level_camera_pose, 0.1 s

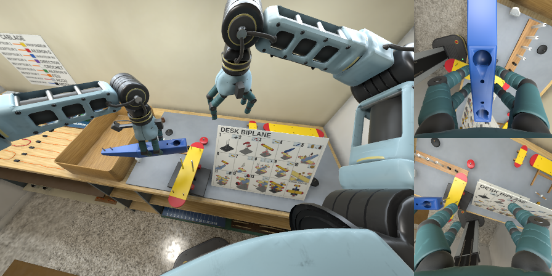R 67 281 347, 4 98 17, 98 -7 19, 84, tips 19 -50 131, 19 50 131, -19 50 131, -19 -50 131. L -181 416 303, 0 100 1, -14 -1 99, 33, tips 19 23 130, 19 -26 131, -19 -25 131, -19 24 130. Base. Head -21 50. Camera 700, 0 77 64, 100 0 0
R517570337504598517598493519084t500500500i500500500m500500500r500500500 L455604326500600501486499599033t500500500i500500500m500500500r500500500 B500500500 E500500

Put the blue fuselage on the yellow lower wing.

R534566336503599512590492543084r500499500 L466606320500600500514500599018t500472487i500544474m500544474r500458476
